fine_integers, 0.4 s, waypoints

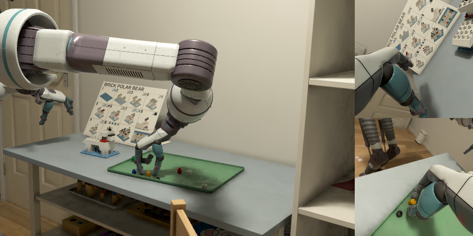R 449 -415 28, 1 0 -100, -17 99 0, 12, tips 22 35 153, 24 80 155, 8 54 93. L 679 148 142, 40 26 -88, -84 48 -24, 119, tips 22 14 152, 30 -130 154, 6 -130 154. Camera -1048 -1081 567, 92 34 -20, 35 -94 3
44910,-41537,2792,-2706,31234,-21,1177,2184,3523,15346,2362,8043,15466,843,5437,9335,67930,14784,14193,-13840,22483,207,11900,2155,1355,15194,2991,-12966,15357,582,-13018,15446

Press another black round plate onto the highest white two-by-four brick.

44954,-41535,2819,-2713,31351,-29,384,2184,4124,15346,2362,7645,15466,819,5441,9312,67971,14753,14177,-13839,22485,206,11900,2155,1355,15194,2991,-12966,15357,582,-13018,15446
